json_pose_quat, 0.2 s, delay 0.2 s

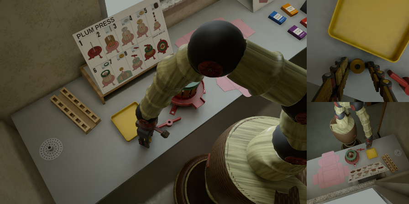R 478 -46 803, -1 0 -100, -25 -97 1, 46. Base. Camera 399 301 1831, 8 -46 -88, -98 -21 2
{"arm": {"position": [0.478, -0.046, 0.803], "rotation": [0.003, 0.992, -0.128, -0.004], "gripper": 0.046}, "base": [0.000, 0.000, 0.000]}

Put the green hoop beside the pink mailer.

{"arm": {"position": [0.477, -0.047, 0.808]}}
